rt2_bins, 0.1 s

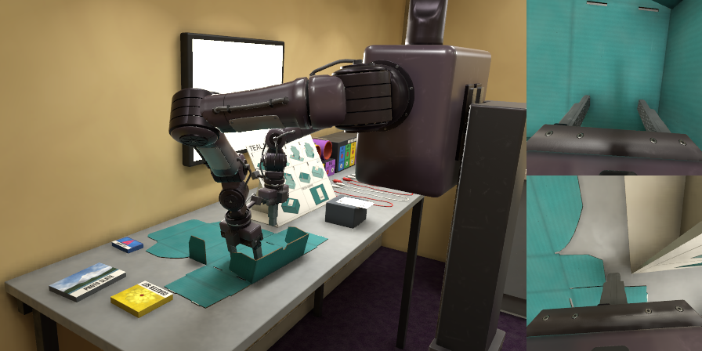R 557 -210 951, 0 0 -100, -2 -100 0, 0. L 456 48 937, 0 -26 -97, -100 1 0, 80. Base. Camera -257 914 1474, 59 -77 -25, -79 -61 3

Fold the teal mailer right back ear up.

0 128 129 123 128 128 128 255 128 128 128 128 128 128 69 128 128 128
